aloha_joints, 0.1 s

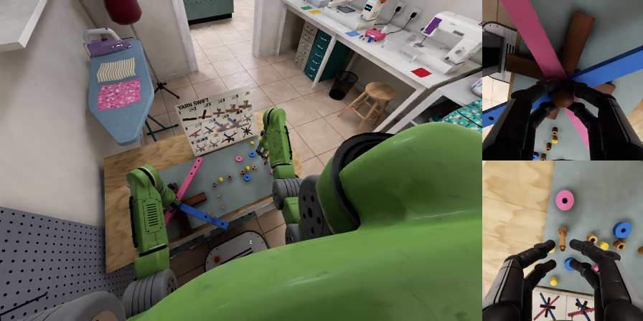R joints 21 -14 64 51 136 126 10, 470 -347 98, 0 1 -100, -25 97 1, 21, tips 18 -19 146, 18 19 146, -18 19 146, -18 -19 146. L joints -6 -40 77 65 136 127 -20, 407 160 104, 0 -1 -100, 95 32 0, 8, tips 19 13 147, 18 -11 146, -18 -10 146, -18 10 147. Torso joints 696. Base. Camera 94 -29 817, 47 -21 -86, -42 -91 0
[-0.107, -0.703, 1.345, 1.129, 2.369, 2.208, -0.344, 0.06, 0.019, 0.013, 0.147, 0.018, -0.011, 0.146, -0.018, -0.010, 0.146, -0.018, 0.010, 0.147, 0.368, -0.245, 1.111, 0.896, 2.371, 2.198, 0.173, 0.17, 0.018, -0.019, 0.146, 0.018, 0.019, 0.146, -0.018, 0.019, 0.146, -0.018, -0.019, 0.146, 0.696, 0.000, 0.000, 0.000]

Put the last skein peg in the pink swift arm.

[-0.108, -0.703, 1.344, 1.129, 2.369, 2.208, -0.342, 0.00, 0.018, 0.009, 0.145, 0.020, -0.005, 0.144, -0.016, -0.007, 0.144, -0.016, 0.005, 0.145, 0.368, -0.246, 1.103, 0.900, 2.377, 2.188, 0.179, 0.17, 0.018, -0.019, 0.146, 0.018, 0.018, 0.146, -0.018, 0.019, 0.146, -0.018, -0.019, 0.146, 0.696, 0.000, 0.000, 0.000]
